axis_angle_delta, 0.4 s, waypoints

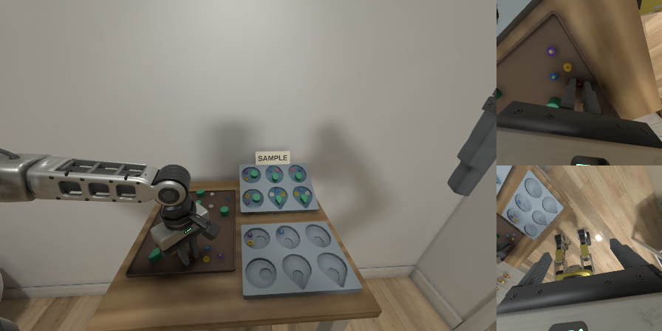R 344 -138 334, 0 0 -100, 0 -100 0, 110. L 314 293 23, 0 0 -100, -96 28 0, 14. Base. Camera 121 40 431, 78 39 -49, 44 -90 0

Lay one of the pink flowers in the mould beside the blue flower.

right position: 0.0 0.0 0.0
left position: 2.5 -2.6 3.0; rotation: -0.02 -0.02 1.00 3.2; gripper: 1.3
base: 0.0 0.0 0.0
